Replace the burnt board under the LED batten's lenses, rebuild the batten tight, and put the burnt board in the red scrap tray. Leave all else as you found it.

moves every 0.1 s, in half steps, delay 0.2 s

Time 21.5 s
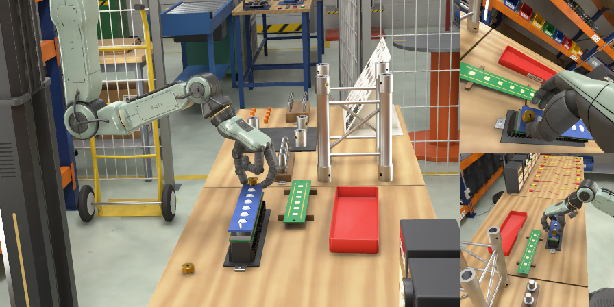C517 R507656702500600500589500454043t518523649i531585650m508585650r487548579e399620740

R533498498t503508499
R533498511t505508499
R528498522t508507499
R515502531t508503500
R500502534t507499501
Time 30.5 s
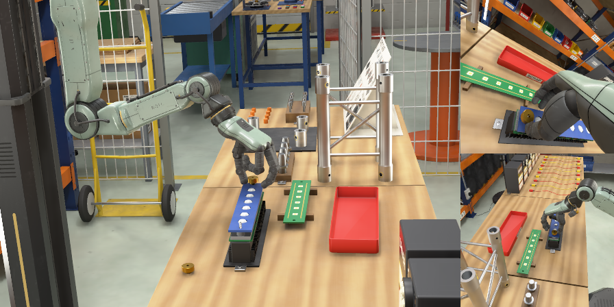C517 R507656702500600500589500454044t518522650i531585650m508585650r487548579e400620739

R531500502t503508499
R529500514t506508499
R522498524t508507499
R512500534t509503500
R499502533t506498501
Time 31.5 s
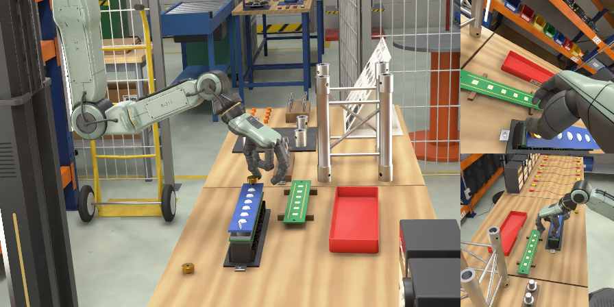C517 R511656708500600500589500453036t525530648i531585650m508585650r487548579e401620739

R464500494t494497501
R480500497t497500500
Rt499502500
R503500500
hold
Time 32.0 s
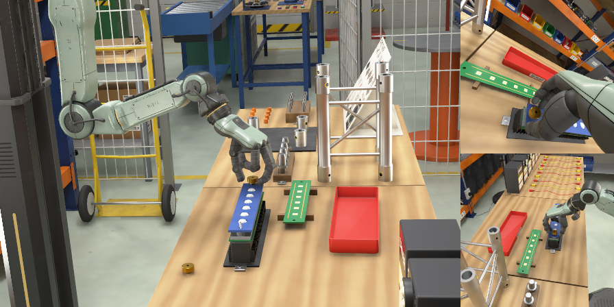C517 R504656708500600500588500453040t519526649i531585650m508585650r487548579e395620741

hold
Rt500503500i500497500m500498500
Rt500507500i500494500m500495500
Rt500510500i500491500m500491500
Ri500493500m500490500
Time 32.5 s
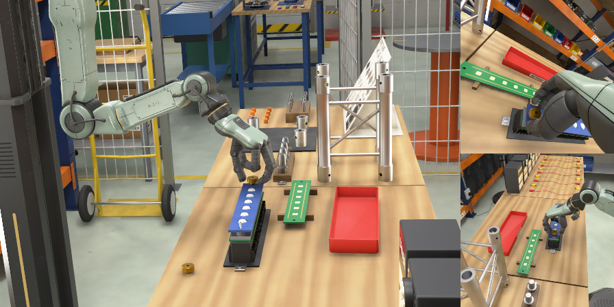C517 R504656708500600500589500453034t520530649i531582650m508583650r487548579e395620741

Rt500505500i500494500m500495500
Rt500499499i500494500m500495500
Rt500508498i499496499m500497499r500500499
Rt501516495i499494497m500494497r500500497
R500500500500496500500t501518495r500500496
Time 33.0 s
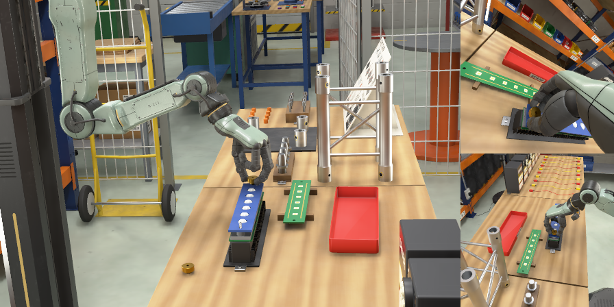C517 R504655708500600500589500453021t520534649i531574651m508574650r487548579e395620741

R500500500500476500500t501516496i499494498
R500498500500456500500t501514496r500500497
R502498499500444500500t501515496i499493498r500500497
R502500499500440500500t501517495i499491497m499493497r500500497
R502500499500440500500t502519495i499490497m499492497r500501497
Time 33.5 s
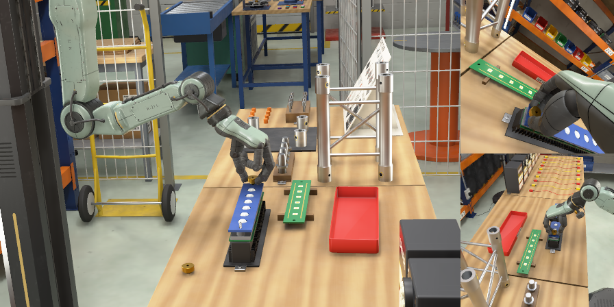C517 R504655708500600500598500481019t520537649i531575650m508574650r487548574e397620741

R502498499500438500500t502519494r500501497
R500498500500434500500r500501497
R502500499503428500500r500501497
R503500500501422502500
R503498500501428502500
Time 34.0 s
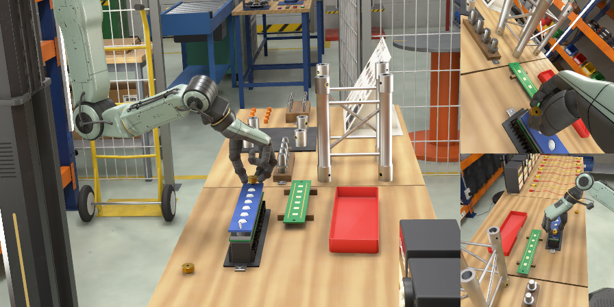C517 R504656708500600500591500542017t521538649i532574650m507574649r487550569e408620735

R503494500501456502500t500519494r500502499
R501488502
R501482502
R496476498501504502500
R481476487501516502500
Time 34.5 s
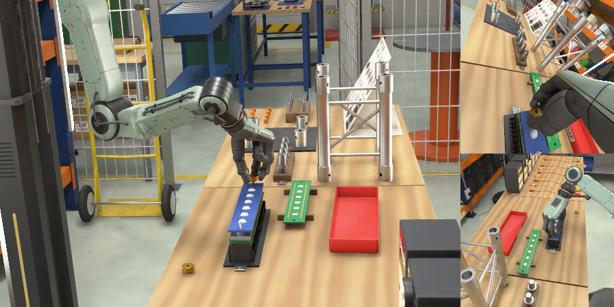C517 R504653708500600500571500570017t521538649i532574650m507574650r487552567e417618729

R463480472500532500500t499512496i498494498m500495497
R444488459500548500500t499513496
R430496449500558500500t500515496i498492498m500493497
R426500447498560501500t501517495i498491497m500492497
R426504447498560501500t501518495
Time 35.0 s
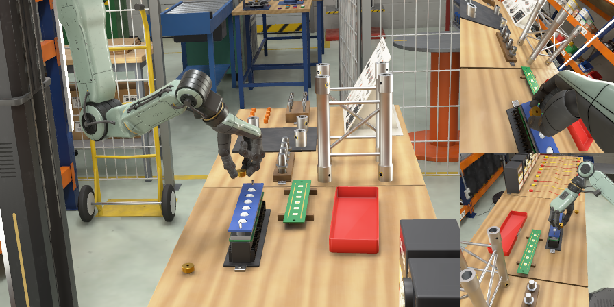C517 R492649699501600500591499542018t520538648i531574650m507575649r487552567e406620735

R430512449500558503500
R438522454500554503500
R453538465498540501500
R469548478498526501500
R485552489498514501500
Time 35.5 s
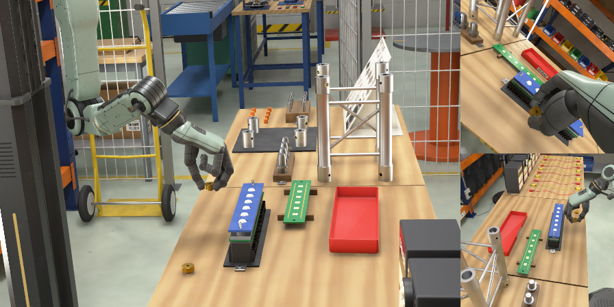C517 R475654686501600501600499494017t520538648i531574650m507575649r487552567e394619749

R495550496
R497548500
R498546501
R500544500
R500542500
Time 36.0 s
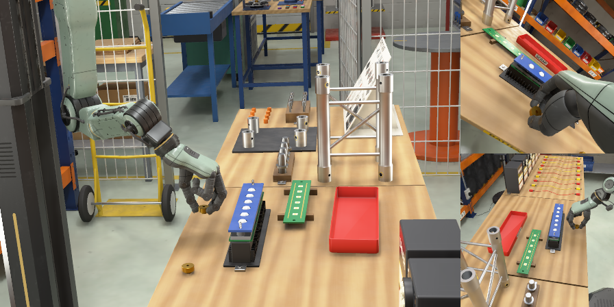C517 R473667685500600500599500487017t520538649i531574650m507575649r487552567e392619753

R500542500
R500538500
R500520500t500515495
Rt500517495i498490497
Rt500515496i498492498m500493498
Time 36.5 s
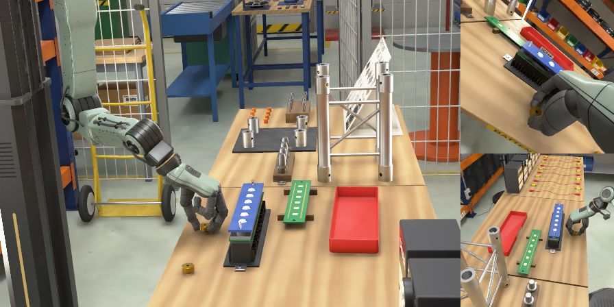C517 R473677684500600500599500488017t520538648i531574650m507575649r487552567e392618753

Rt500512497i498493498m501494498
R500500500t500508498i499495499m500496499
R500502500t500503499i500498499m500499499
Rt500500499i500500499m499500500
Rm500501500
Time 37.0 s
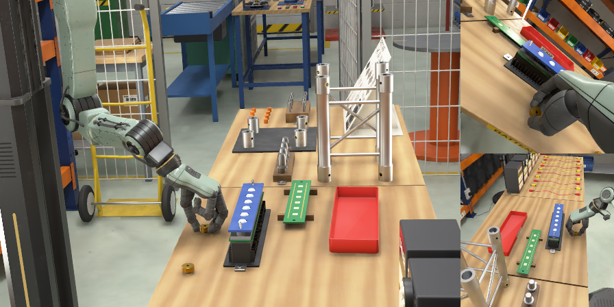C517 R473677685500600500599500488019t520537649i531575650m507575650r487552567e392618753

Rt500499500i500501500
Rm500501499
R500492500t500497500i500503500m500503499
R500468500t500492500i500508500m500508499r500498504
R500442500t500489500i500510500m501511500r500499506
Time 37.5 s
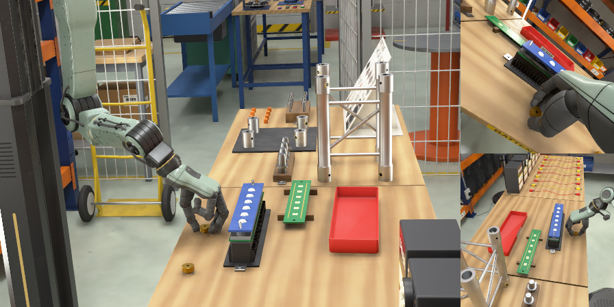C517 R473677685500600500599500488023t520535648i531577650m507577649r487552567e392618753

R501422502t500488500i500511500m501512501r500499506
R508416504t500489500i500510500m501511501r500499506
R528420515t500489500i500511500m500510500r500499505
R550434526500502500500t500490500i500510500m500510500r500498505
R571462538m500506500
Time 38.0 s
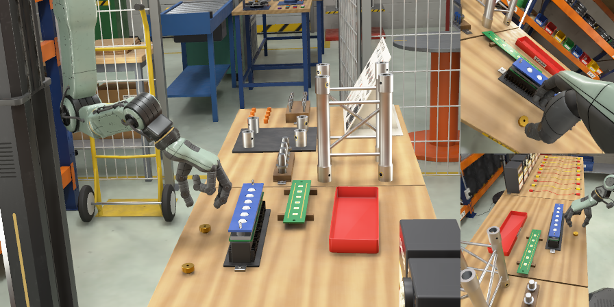C517 R475657686500600500599500487056t519519648i531593650m508594650r487550576e393619751

R587484546
R593496552502500499500
R593500552500502497500
R593500552
R593500552
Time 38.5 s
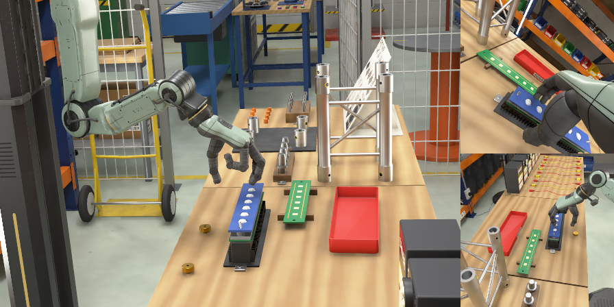C517 R498651698500600499599500486069t519512648i531600650m508600650r487548579e398620741

R595502550502500496500
R594504549
R591506548500502497500
R581516545
R560536533500500497500
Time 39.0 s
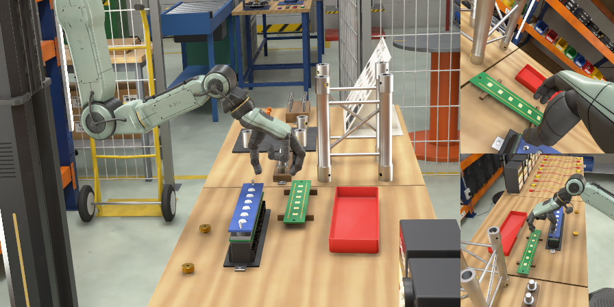C517 R524652712501600500599499485069t519512648i531600650m508600650r487548579e413619736

R537554521
R516562508500500497500
R503560500
R499556498
R497548500
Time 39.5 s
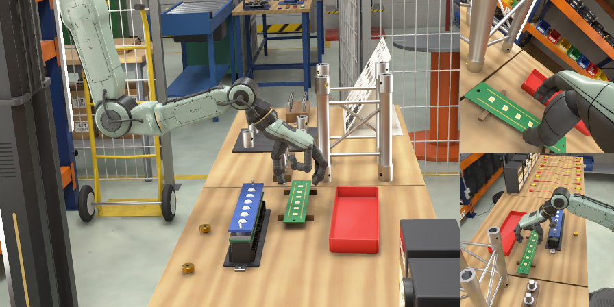C517 R533663718502600500599498484069t519512648i531600650m508600650r487548579e419619735

R497528500
hold
hold
R500502500t500503500i500499500
R500516500t500506500i500496500m500496500
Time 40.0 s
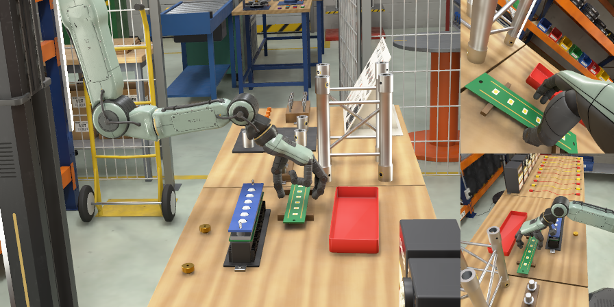C517 R533671718502600500599498484069t519512648i531600650m508600650r487548579e417619736

R500528500t500509500i500492500m500493500
R500522500t500510500i500490500m500490500
Rt500511500i500489500m500489500
Rt500498500i500498500m500493500
R500498500t500504499i499499499m500500499r500500499
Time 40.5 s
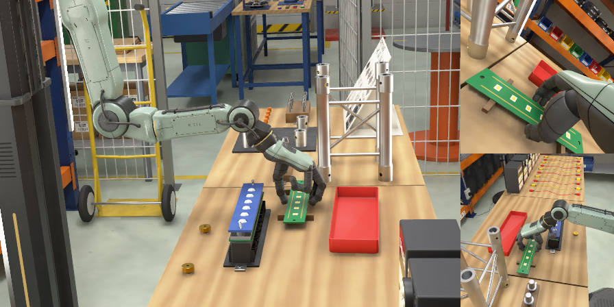C517 R533676718502600500599498485049t520522649i531590650m508591650r487548579e417619736

R500494500t501515497i499495499m500497498r500500497
R500484500t502526494i499490498m500493497r500500496
R500462500t502522495m499491497
R500440500t502523495i499485498m499487497r500500497
R498422497r500500497
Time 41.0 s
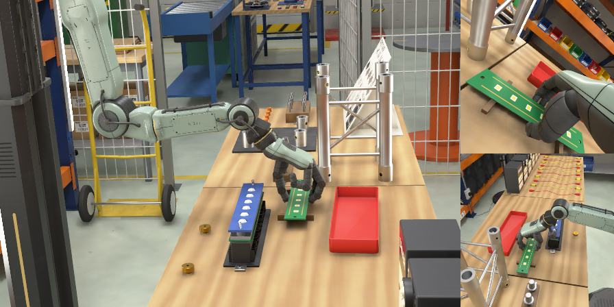C517 R533672718502600500599498484047t520525648i531590649m508591649r487548576e417619736

R490416490r500500497
R471428474t502524495m500489497r500501497
R453446455i498487497r500501497
R436470440
R429488431r500501497
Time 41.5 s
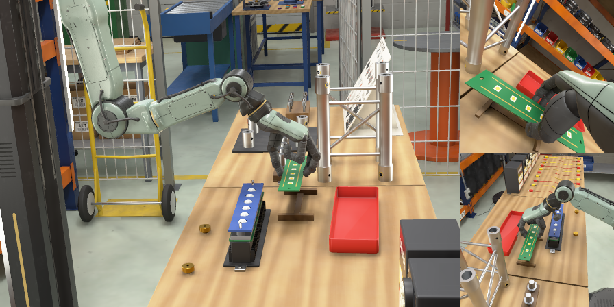C517 R527653712503600500599497484046t519524648i531589650m508589649r487549571e415619735

R425498428
R426500430
R426502430r500502499
R426502430498498501500
R427500429
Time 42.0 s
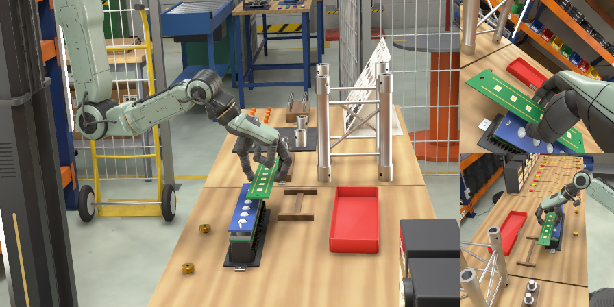C517 R507651693503600500599497485046t519524648i530589650m508589649r487551568e405620737

R426500427
R426500427
R426500430
R426500430
R429502431
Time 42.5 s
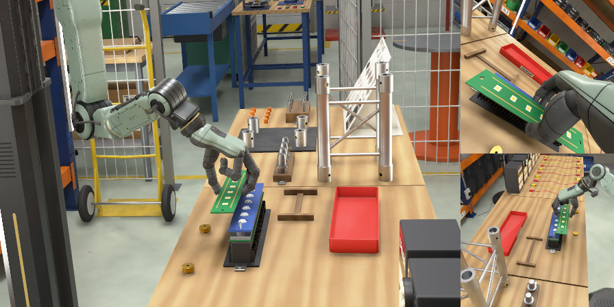C517 R487651674504600500599496486046t519524648i530589650m508589649r487552567e403620738

R436514438
R446530448
R463542465
R481548479
R491548491
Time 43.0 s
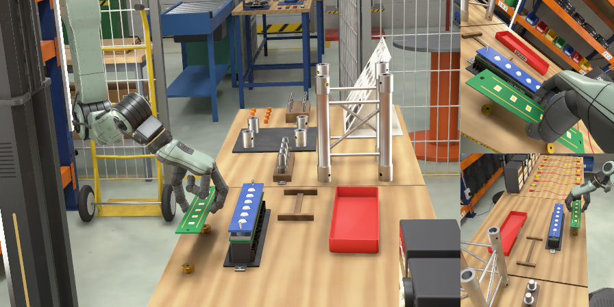C517 R471657659503600500599497486046t519524648i530589650m508589649r487552567e404620734

R496544498
R499542498
R500542500500500500500
R500540500
R500534500
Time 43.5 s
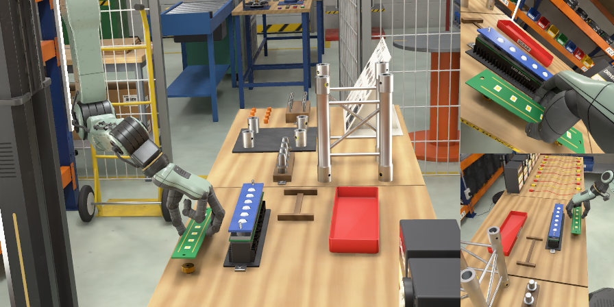C517 R470670657503600500599497486046t519524648i530589650m508589649r487552567e403620735

R500520500
hold
hold
hold
R500500500t501519496i500491498m499492498
R500502500t500506499i500497499m500497499
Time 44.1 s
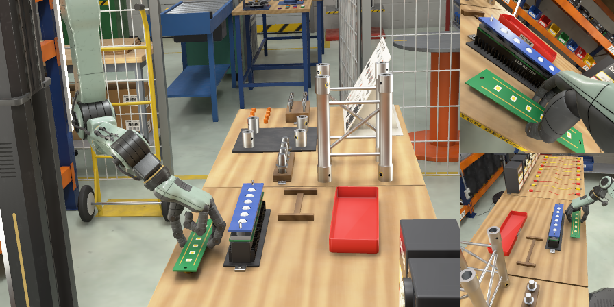C517 R470675657503600500599497486046t519524648i530589650m508589649r487552567e403620736

Rt500499500i499500500m501500500
Ri499500500m500501500
Ri500501500m500501500
R500496500t501500500i500501500m500501500
R500472500t500498500i500503500m500503500
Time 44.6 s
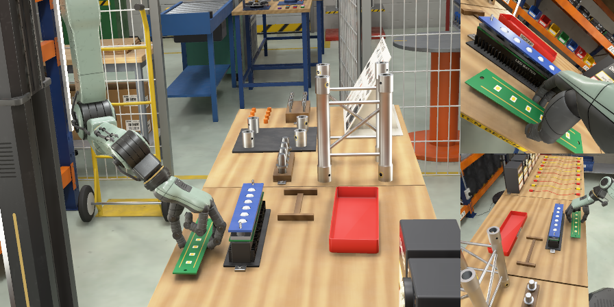C517 R470675657503600500599497486050t519521648i530591650m508591649r487552567e403620736

R500444500t500493500i500507500m500507500r500498503
R501426502i500506500m500505500r500497507
R509420506t500496500r500497508
R529424516r500499507
R551436527r500500505
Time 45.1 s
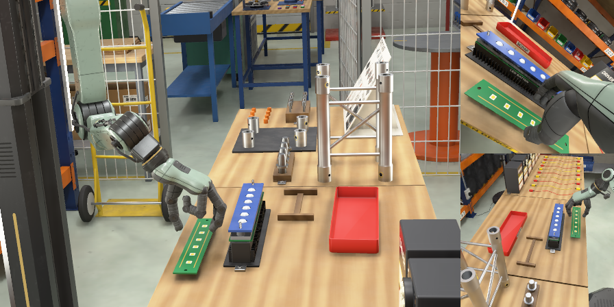C517 R470660658503600499599497486063t519515648i530597650m508597650r487549574e404620735

R573462537500498500500r500500504
R586486545
R592496550
R588502548502498499500
R563522534
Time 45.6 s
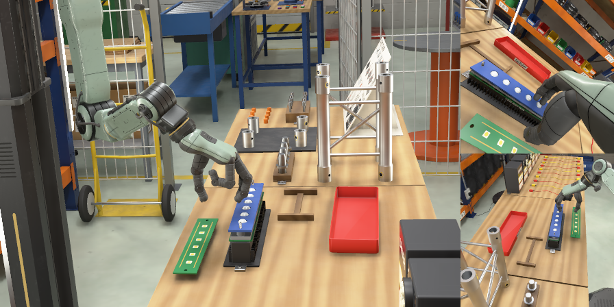C517 R490651668502600499599498486063t519515648i530597650m508597650r487549580e407620732

R536540519
R516548508
R504550502
R497548500
R497542500
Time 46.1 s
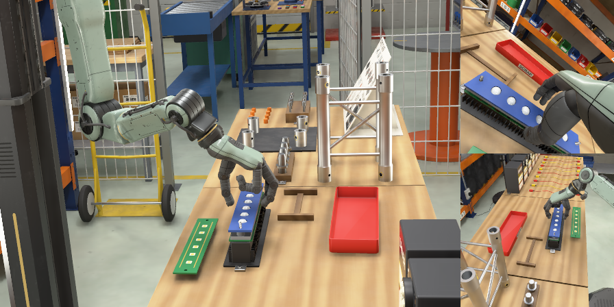C517 R500660674502600500599498487063t519515648i530597650m508597650r487549580e409620732

R500524500
R500508500
hold
hold
Rt500502500i500499500m500499500
Rt500506500i500495500m500495500
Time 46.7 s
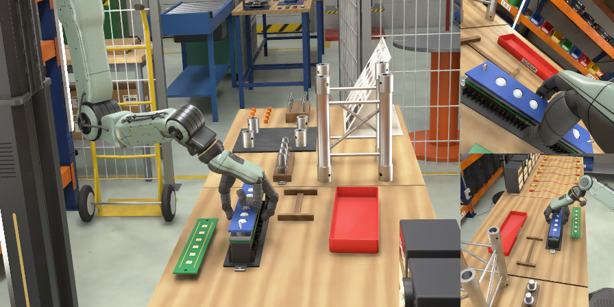C517 R500666674503600500599497487063t519515648i530597650m508597650r487549580e408620733

Rt500509500i500492500m500492500
Rt500511500i500489500m500490500
Rt501500500i501500500m499500500
Rt501506499i500499500m500499499r500500499
Rt501517497i499495499m500494498r500500496
Rt502527494i499488498m500488497
Rr500500496
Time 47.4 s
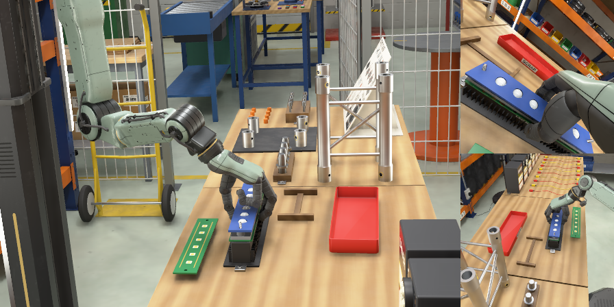C517 R500666674503600500599497487049t520522648i531591650m508590649r487549579e407620733

R502498499t502527494i499486498m499486497r500500497
R502494499r500500497
R502490499r500501497
R500486500r500501497
hold
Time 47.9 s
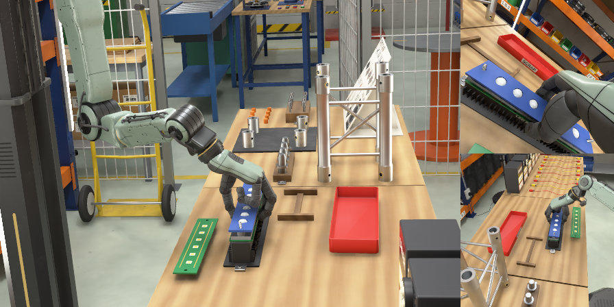C517 R500666673503600500599497487046t519524648i531589650m508589650r487549573e408620733

Rr500501497
hold
hold
R500490500r500501498
R500486500
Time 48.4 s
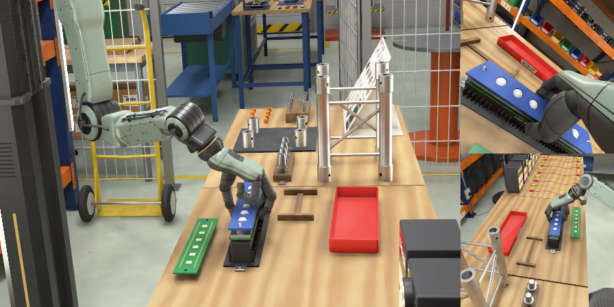C517 R500665673503600500599497487046t519524649i531589650m508589650r487550569e408620733

R500482500
R500480500
hold
R500490500
hold
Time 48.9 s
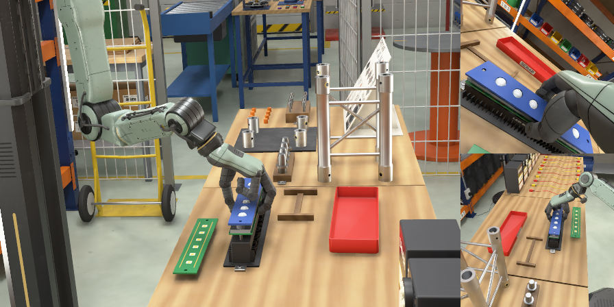C517 R500662673503600500599497487046t519524649i531589650m508589650r487551567e408620733

hold
R500490500
R500482500
R498476501
R498474501
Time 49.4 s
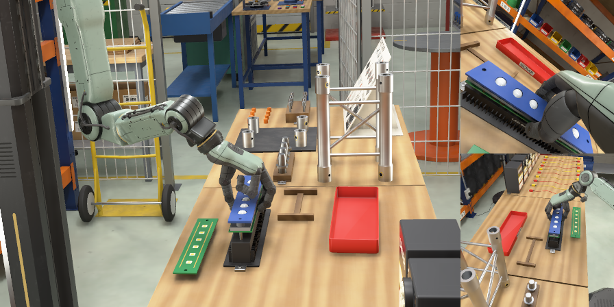C517 R500660673503600500599497487046t519524649i531589650m508589650r487551567e408620732

R500474500
R502474503
R512470516
R523470533
R538480549
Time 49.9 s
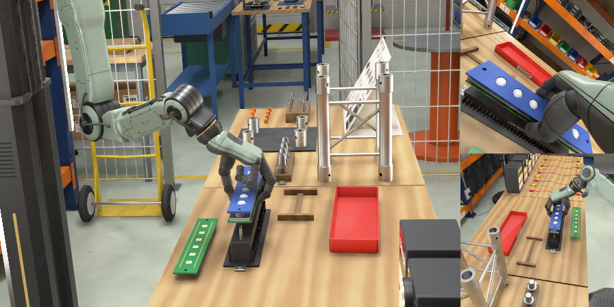C517 R500653674503600500599497487046t519524649i530589650m508589650r487551567e409619732

R547492562500502500500
R550496567
R550496567
R550496567
R550496567502502499500
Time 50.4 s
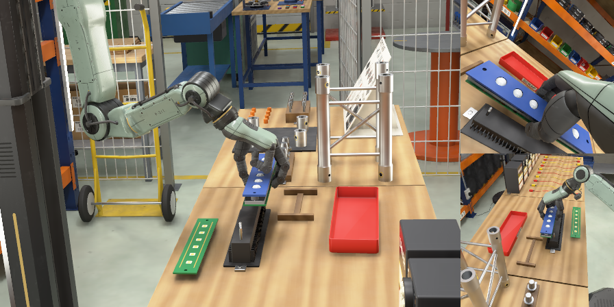C517 R512650689502600500599498486046t519524649i530589650m508589650r487551567e411619733

R550496567
R550498567
R547504562
R543510558
R534522544
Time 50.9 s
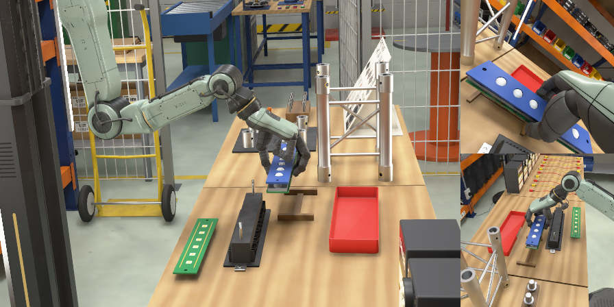C517 R526651708502600500599498485046t519524649i530589650m508589650r487551567e417619734

R522534531
R513538518502502499500
R507536510
R502534503
R498532501
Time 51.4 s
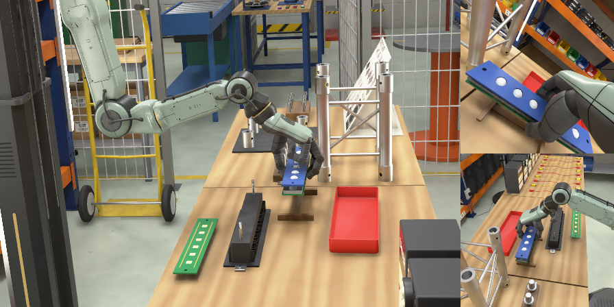C517 R533658717502600500599498485046t519524649i530589650m508589650r487551567e419619735

R497530500
R499530498
R500530500
R498530501
R498528501
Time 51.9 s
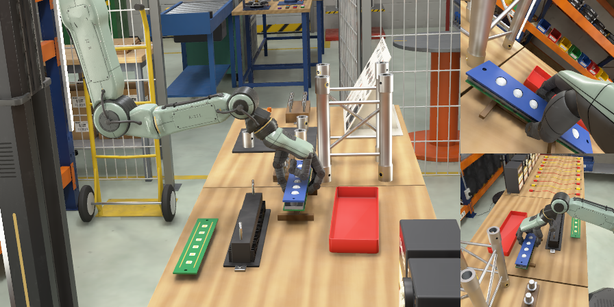C517 R533669718502600501599498484046t519524649i530589650m508589650r487551567e417619735

R500526500
R500514500
hold
hold
hold
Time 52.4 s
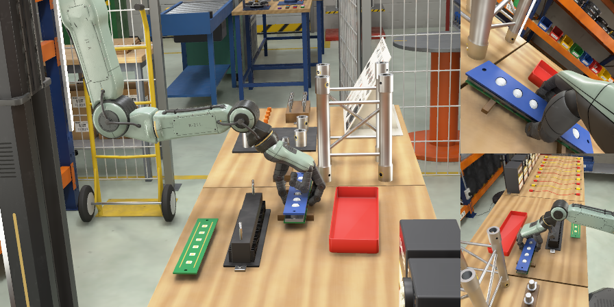C517 R533676718503600501599498484046t519524649i530589650m508589650r487551567e417619736

R499502498t501514498i500493499m500493498
R499504498t501500500i500499500m500499500
Rt500499500i500501500m500501500
R498502501
Rt499500500i500501500m500501500
R498494501t500499500i500501500m500501500
R500472500t500495500i500505500m500505500r500500501
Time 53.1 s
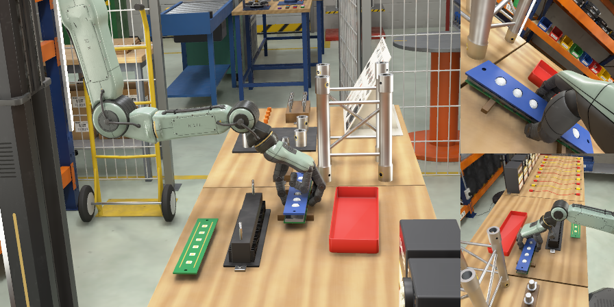C517 R533676718503600500599497484050t520522649i531591650m508591650r487551567e417619736

R500448500t500492500i500509500m500509500r500498506
R499428498t500492500i500509500m500509500
R494420495i500505500m500505500r500499506
R481422479i500501500r500499507
R463434462
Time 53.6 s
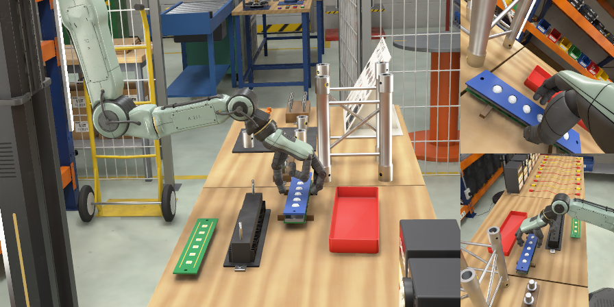C517 R533663718503600500599497484068t519514649i531600650m508600650r487549573e417619735

R445460446r500499504
R432484435
R427496432498498501500r500500501
R426500430
R427500429
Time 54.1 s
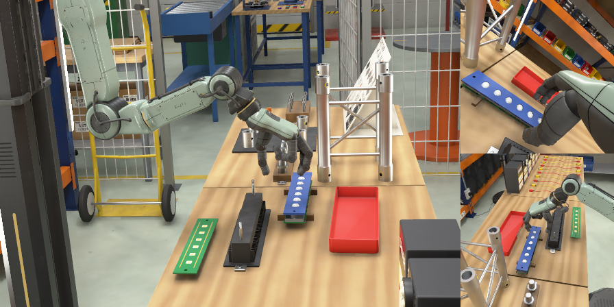C517 R519651705503600500599497485069t520512649i531600650m508601650r487548579e410620735

R427502429
R425502428
R425502428
R427500429
R427500429
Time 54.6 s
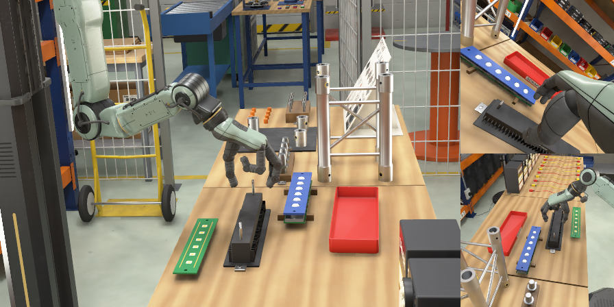C517 R501651687503600500599497485069t520512649i531600650m508601650r487548580e404620737

R427500429
R427502429
R430508432
R436518438
R453538455
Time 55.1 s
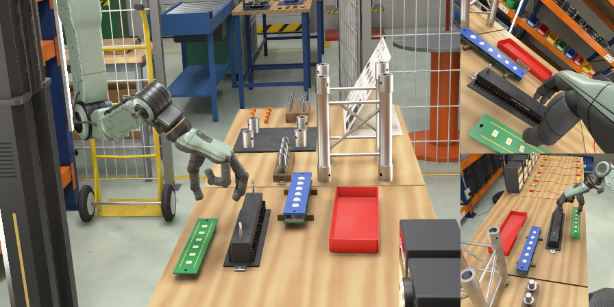C517 R479651666503600500599497485069t520512649i531600650m508601650r487548580e404620735

R473552473
R487558489
R498556497
R500552500
R500544500
